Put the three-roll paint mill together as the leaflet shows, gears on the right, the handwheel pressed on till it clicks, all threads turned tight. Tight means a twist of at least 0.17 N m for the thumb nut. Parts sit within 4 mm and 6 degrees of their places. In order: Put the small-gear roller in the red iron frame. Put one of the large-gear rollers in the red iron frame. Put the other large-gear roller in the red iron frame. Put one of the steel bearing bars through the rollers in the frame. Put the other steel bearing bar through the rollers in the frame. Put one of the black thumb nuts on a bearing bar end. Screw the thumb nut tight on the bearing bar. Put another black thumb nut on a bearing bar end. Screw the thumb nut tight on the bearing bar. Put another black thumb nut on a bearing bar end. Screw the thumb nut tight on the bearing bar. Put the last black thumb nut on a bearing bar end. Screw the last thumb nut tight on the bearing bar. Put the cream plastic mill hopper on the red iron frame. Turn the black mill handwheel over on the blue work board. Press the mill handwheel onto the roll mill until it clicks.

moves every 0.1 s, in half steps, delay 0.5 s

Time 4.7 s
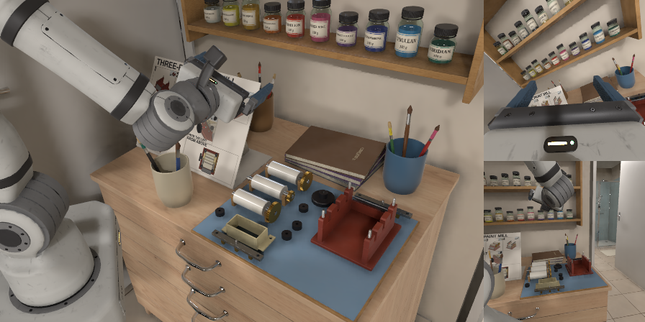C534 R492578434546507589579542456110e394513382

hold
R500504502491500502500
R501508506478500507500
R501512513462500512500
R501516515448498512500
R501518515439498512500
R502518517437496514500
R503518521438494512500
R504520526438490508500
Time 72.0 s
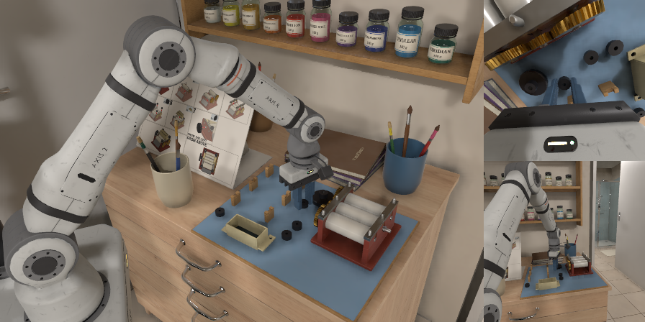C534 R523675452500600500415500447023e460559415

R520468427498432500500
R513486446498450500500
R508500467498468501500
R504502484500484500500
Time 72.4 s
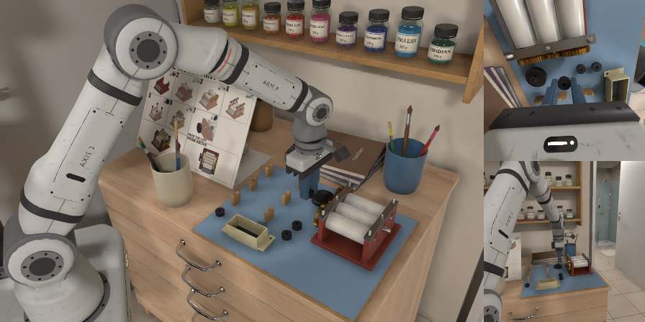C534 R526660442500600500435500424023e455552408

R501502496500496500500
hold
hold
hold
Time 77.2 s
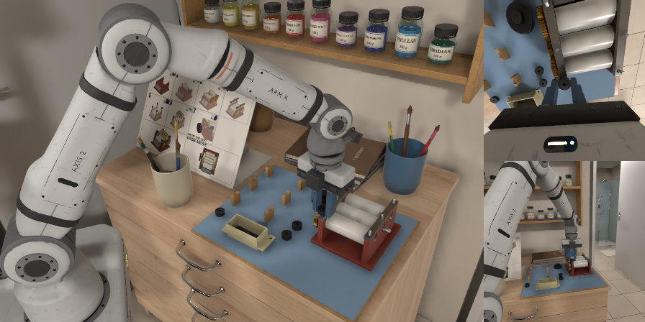C534 R531657424500600500560500420023e455551400

hold
hold
R500498500500472500500
R500500500500426500500
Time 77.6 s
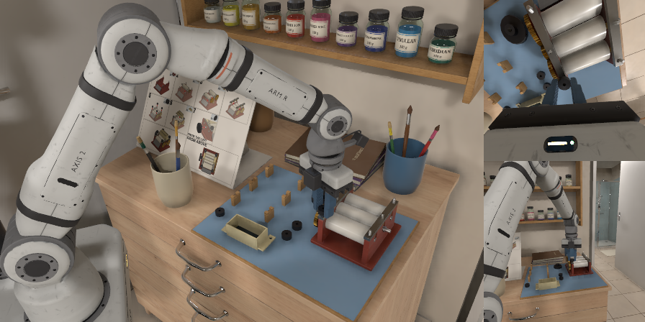C534 R531657424500600500556500417023e455550399

R500500500500396500500
R500500500500386500500
R500498500500384500500
R500500500498384500500
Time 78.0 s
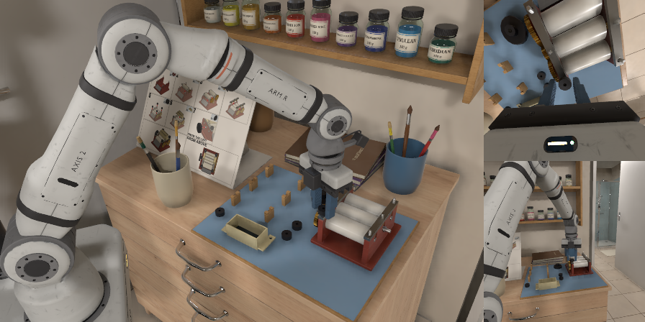C534 R531658424500600500558500418032e455551400

R500500500498384500500
R500500500500382500500
R500498500500382500500
R500498500500384500500
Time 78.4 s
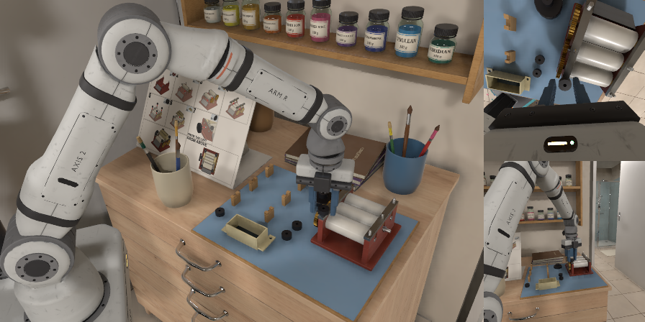C534 R531657424500600500600500492032e455551400

R500500500500384500500
R500500500498384500500
R500500500498384500500
R498500500498384500500
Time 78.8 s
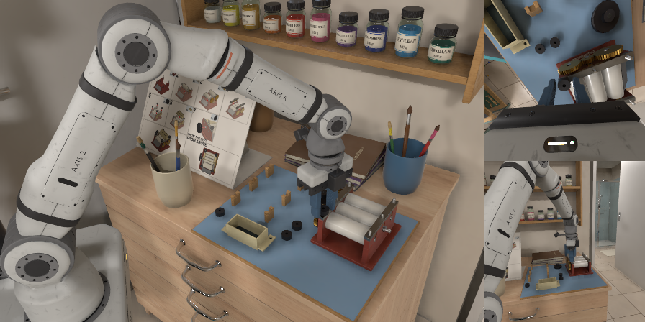C534 R531657424500600500569500572032e455550400

R498500500500384500500
R500500500500384500500
R500500500498384500500
R500500500498384500500
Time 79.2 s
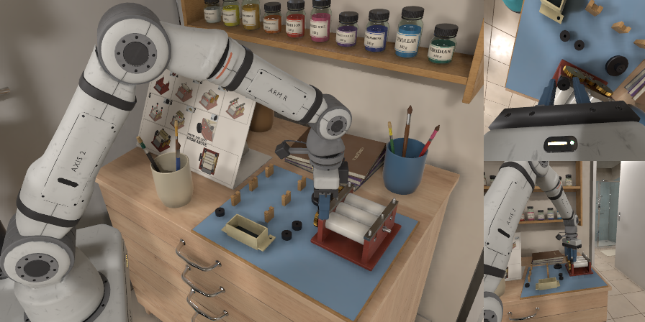C534 R531657424501600500489500599032e455550400

R500498500498384500500
R500500500498384500500
R500500500500384500500
R498500500500382500500
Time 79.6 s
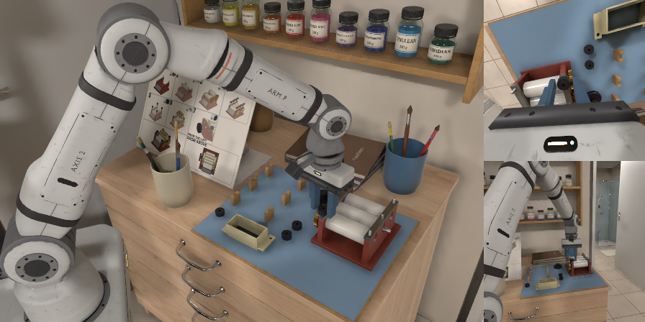C534 R531658424500600500423500564032e455550399

R500498498498382500500
R500498500498384500500
R500500500500384500500
R500500500500384500500
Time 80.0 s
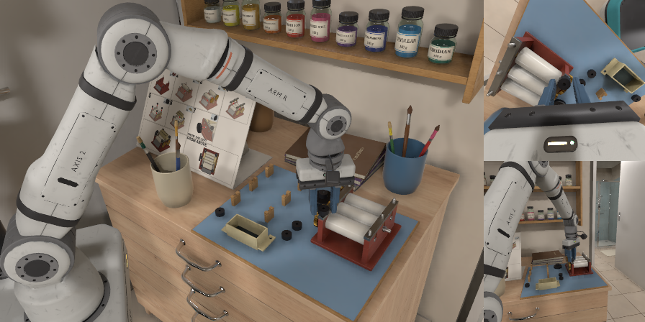C534 R531658424500600500404500471032e455550400

R500500500500410500468
R500500500500456500500
hold
hold
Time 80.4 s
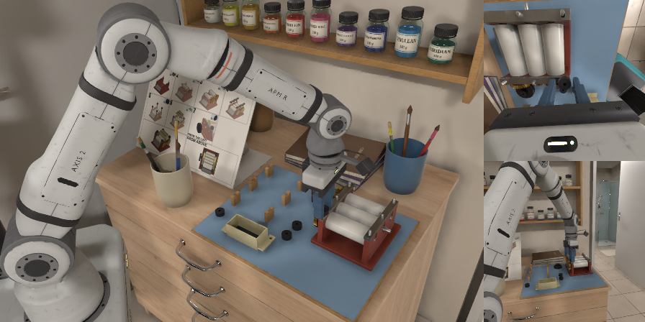C534 R531657424500600500462500407032e455550400

hold
hold
R500498502500528500500
R500498502500574500500
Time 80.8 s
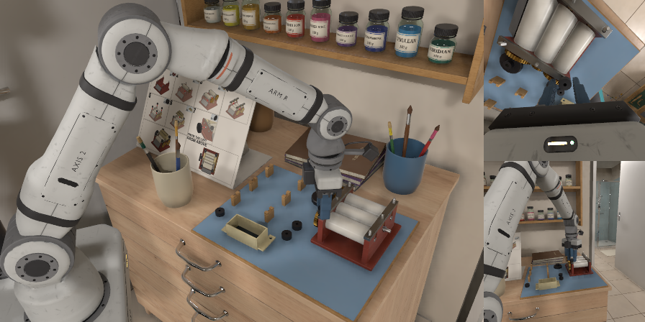C534 R531658424500600500503500400024e455551399

R500498502500606500500
R500500502500616500500
R500500502500618500500
R500500502500618500500
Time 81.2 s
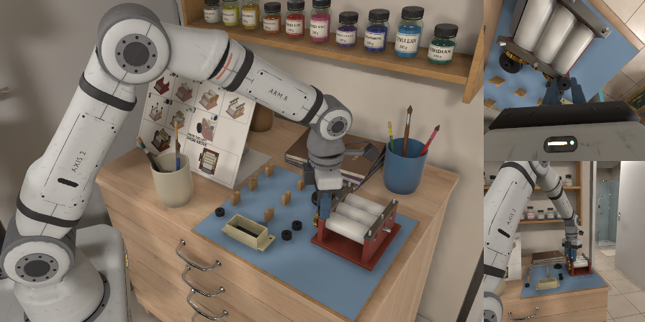C534 R531658424500600500495500400023e455551399

R500500502502616500500
R500500502502616500500
R500500502502618499500
R500500502502618499500
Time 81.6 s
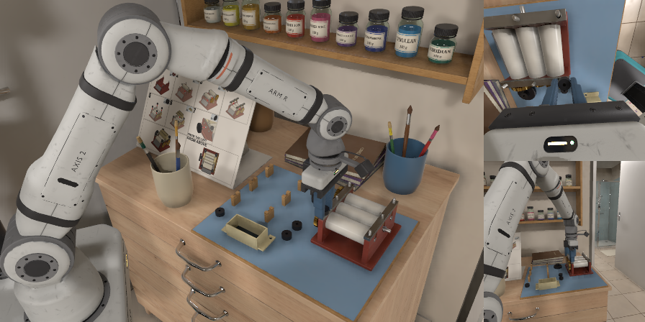C534 R531658424500600500423500437023e455551400

R498500501502616499500
R498500501502616500500
R498500501502618500500
R498500501502618500500
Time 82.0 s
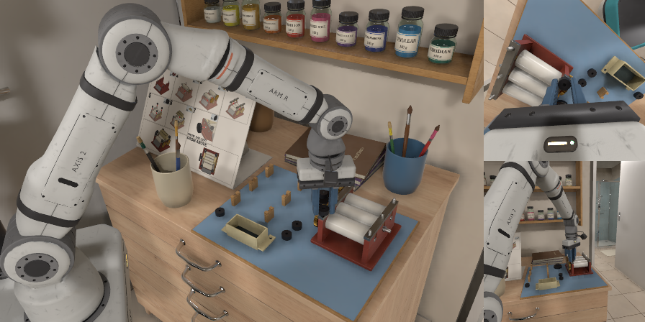C534 R531658424500600500400500508023e456551400

R498500501502616500500
R498500501502616500500
R498500501502616500500
R498500501502616499500
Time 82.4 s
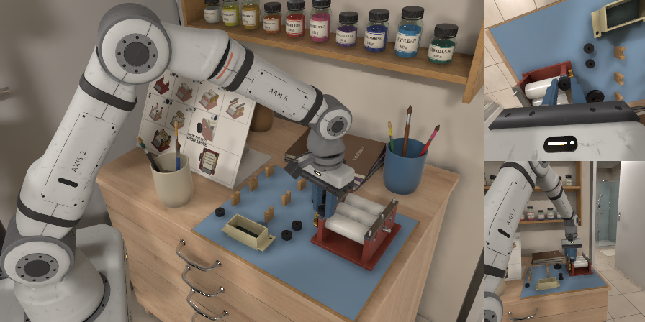C534 R531658424500600500452500588023e455551400

R498500501502618499500
R498500501502618499500
R498500501502616499500
R500500502502616499500
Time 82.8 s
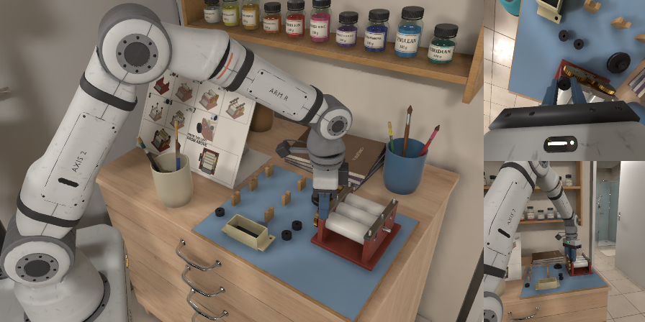C534 R531658424500600499527501596023e455551400

R500500502502616499500
R500500502502618499500
R500500502502618499500
R500500502502616499500
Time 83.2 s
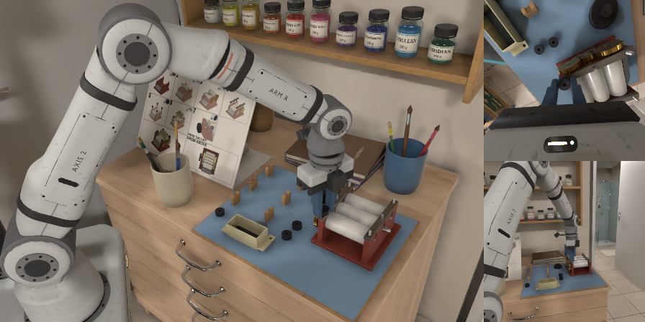C534 R531658424500600499595500530023e455551400

R500500502502590499500
R500500502502544499500
R500500502500512498500
hold
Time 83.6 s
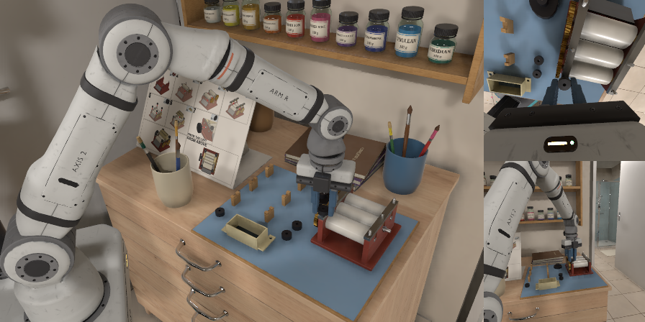C534 R531658424500600499589500455023e456551400

hold
R500500500500500500500
hold
hold
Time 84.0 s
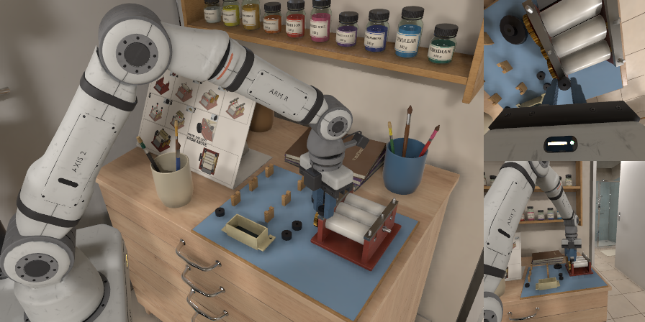C534 R531658424500600500555500416023e456551400

hold
R500500500500500500510
R500500500500500500509
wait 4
R500498500500482498500
R500498502500440498500
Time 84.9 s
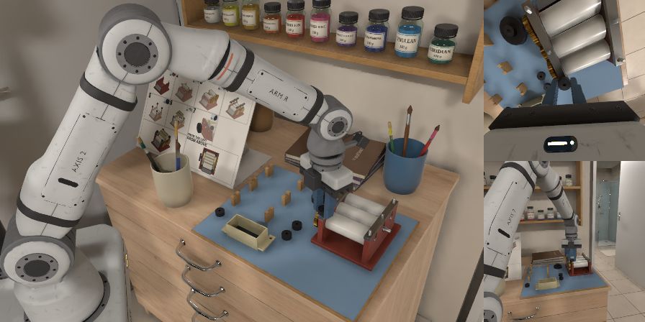C534 R531658424500600500554500416029e456551400

R500500502500406500500
R500500500498394500500
R500500500498392500500
R498498500500390500500
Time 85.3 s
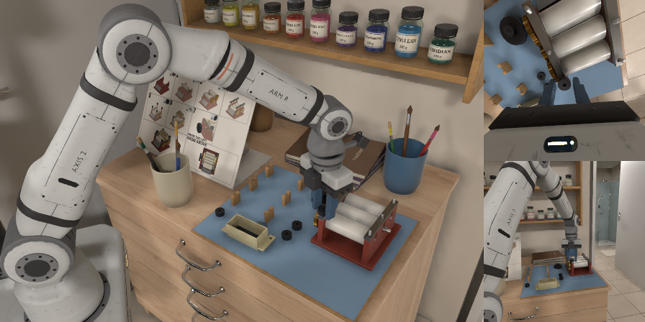C534 R531658424500600500559500419032e455551400

R500500500500390500500
R500500500498392500500
R498500500498392500500
R498500500500392502500
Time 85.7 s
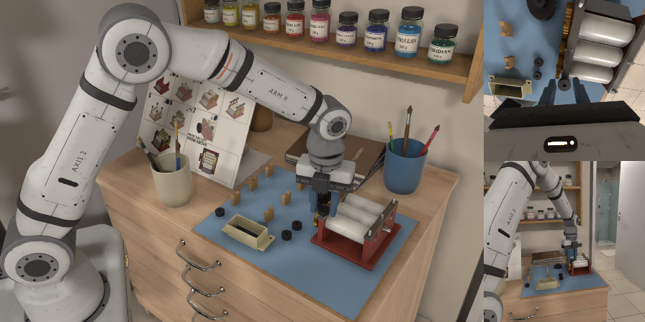C534 R531658424501600500598499481032e455551400

R500500500500392502500
R500500500498392500500
R500498500498392500500
R500498500500392500500
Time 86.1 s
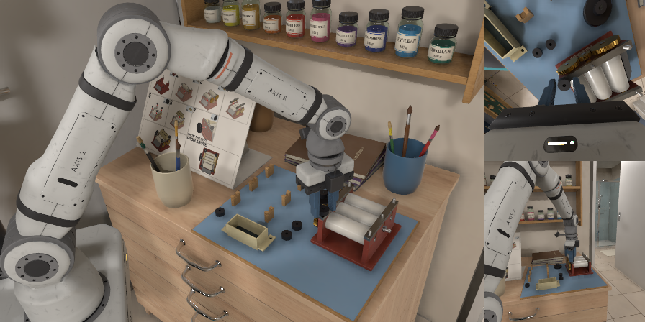C534 R531658424501600500580499560032e455550400

R500500500500392500500
R500500500500392500500
R500500500498392500500
R500500500498392500500
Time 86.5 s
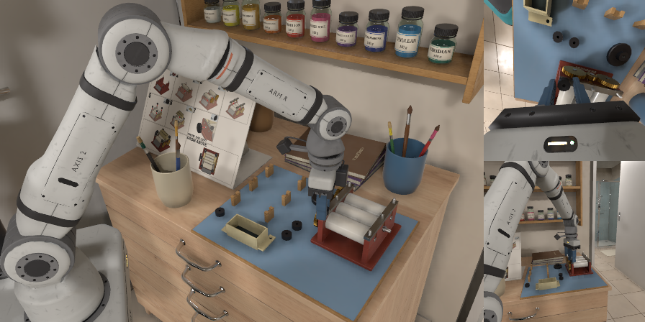C534 R531658424500600500512500599032e455551400

R500500500500392500500
R500498500500392500500
R500500500498392500500
R500500500498392500500
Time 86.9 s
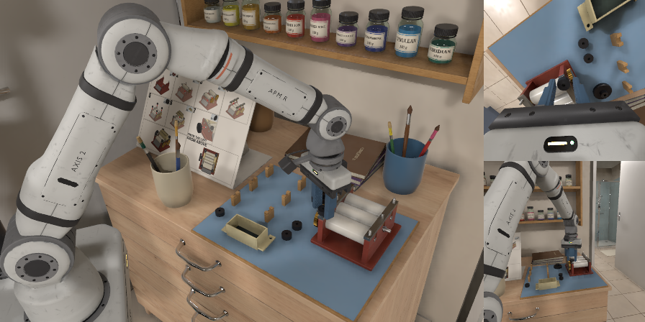C534 R531658424500600500436500576032e455551400

R500500500500392500500
R500498500500392500500
R500498500500390500500
R500500500498390500500
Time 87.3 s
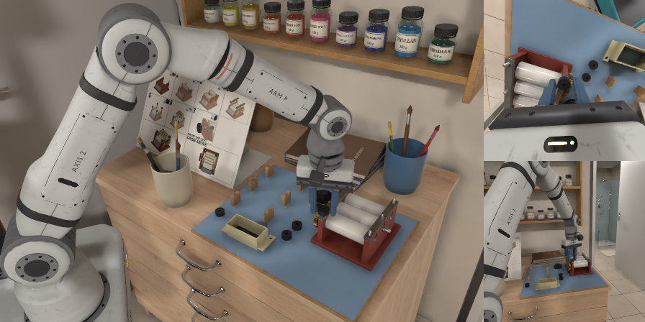C534 R531658424500600500401500515032e455551400

R500500498498392500500
R498500500500392500500
R500500500500410500468
R500500500500452500500
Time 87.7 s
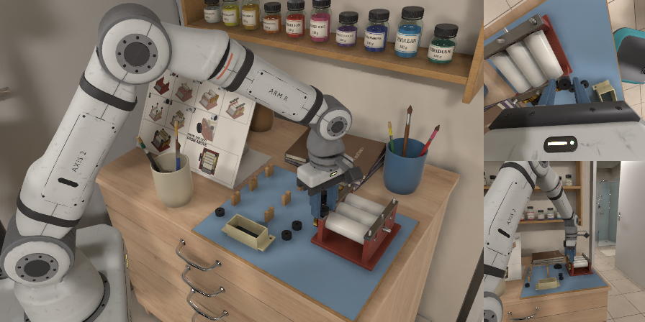C534 R531658424500600500428500430032e456551400

R500498500500486500500
hold
R500498502
hold
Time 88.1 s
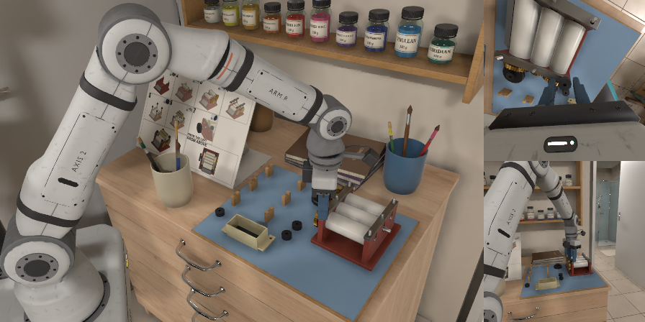C534 R531658424500600500490500401032e455551400

R500498502500518498500
R500498502502562499500
R500498502502602500500
R500498502502616500500
R500498502502616500500
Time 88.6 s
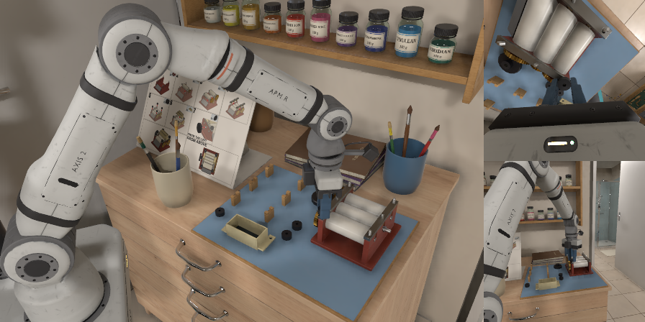C534 R531658424500600500503500400023e456551400

R500498502502616499500
R500498502502618499500
R500500502502618499500
R500500502502616499500
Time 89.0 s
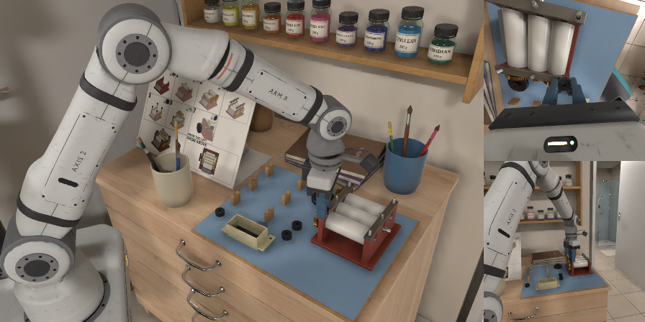C534 R531658424500600499452500412023e455551400

R500500502502616499500
R500500502502618499500
R500500502502618499500
R498500501502616499500
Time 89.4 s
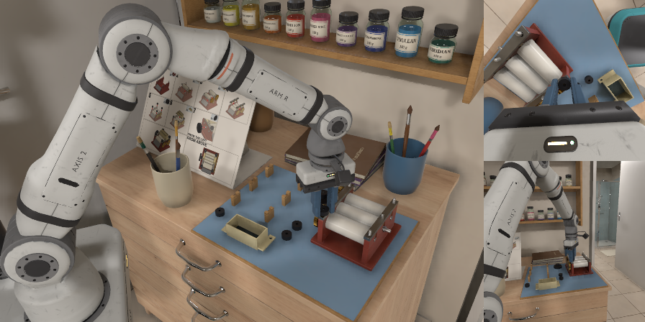C534 R531658424500600499400500492023e456551400

R498500501502616499500
R498500501502616500500
R498500501502616500500
R498500501502618500500
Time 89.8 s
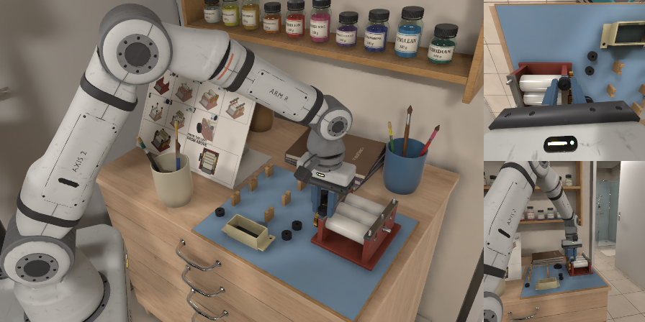C534 R531658424500600499423500564023e456551400

R498500501502618500500
R498500501502616499500
R498500501502616499500
R500500502502616499500
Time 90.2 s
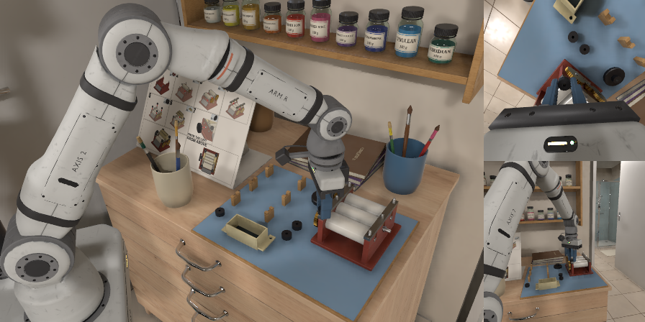C534 R531658424500600499500501600023e456551400

R500500502502618499500
R500500502502618499500
R500500502502616499500
R500500502502616499500
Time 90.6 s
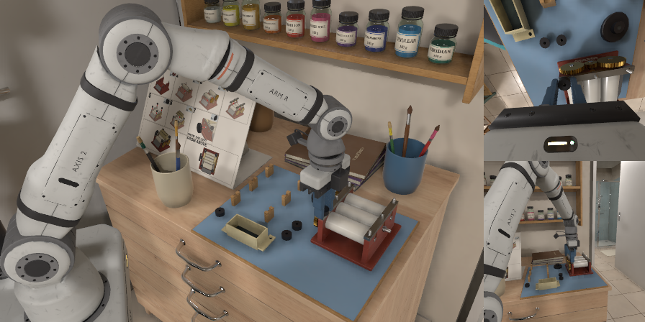C534 R531658424500600499577501564023e456551400

R500500502503616497500
R500500502502598499500
R500500502500554498500
hold
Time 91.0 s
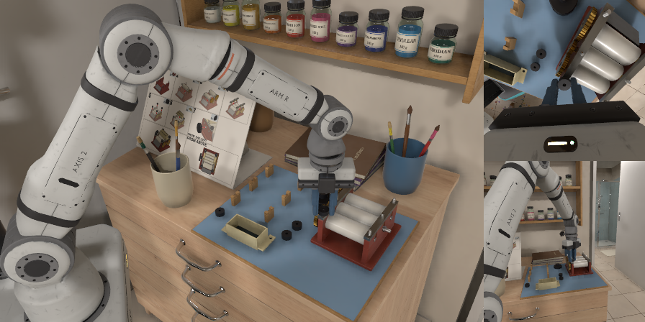C534 R531658424499600499596500471023e456551400

hold
R500500502500500500510
R500500502500500500509
hold
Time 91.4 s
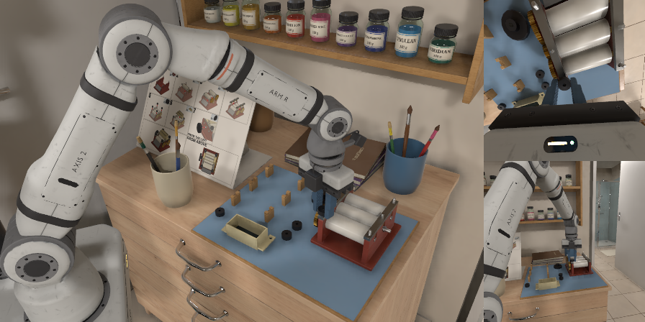C534 R531658424500600500558500419023e456551400

hold
R500498500500496500500
R500498500500464500500
R500500500500424500500
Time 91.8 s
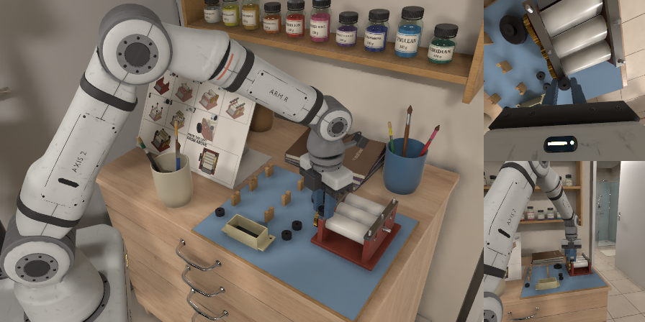C534 R531658424500600500556500417025e456551400

R500500500500402500500
R500500500500396500500
R498500500500394500500
R498500500500396500500
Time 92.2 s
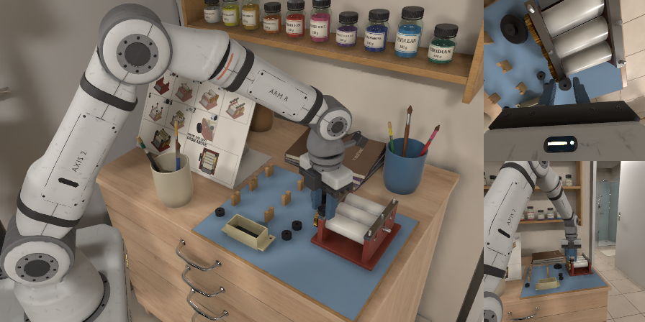C534 R531658424500600500565500424032e456551400

R500500500500396500500
R500500498500396500500
R500498498498396500500
R500498500498396500500
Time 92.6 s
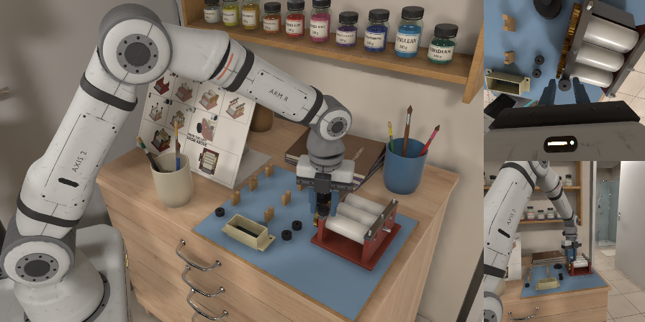C534 R531658424500600500598500480032e456551400

R500500502500394500500
R500500500500394500500
R500500500500396500500
R498500500498396500500
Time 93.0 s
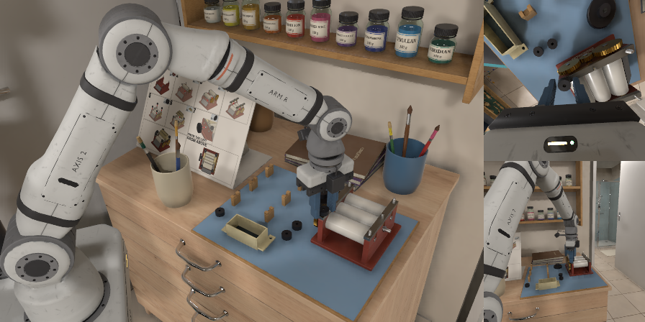C534 R531658424500600500577500563032e456551400

R500500500498396500500
R500498500500398500468
R500500500500430500500
hold
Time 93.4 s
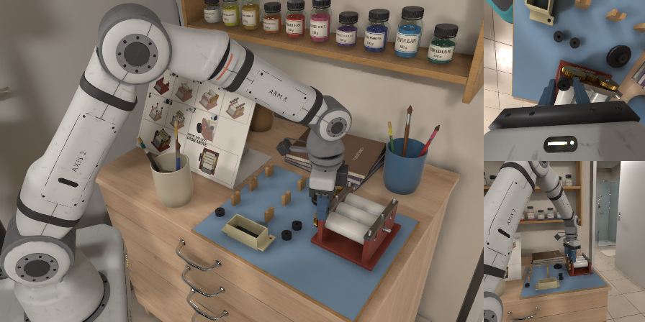C534 R531658424500600500519500598032e456551400

hold
R498500501500504500500
R498500501500538500500
R498500501500582500500
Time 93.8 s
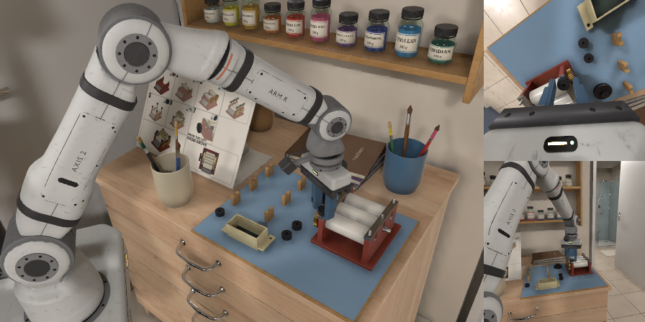C534 R531658424500600500444500583026e455551400

R498500501500608500500
R498500501502614500500
R498500501502614500500
R498500501502614500500
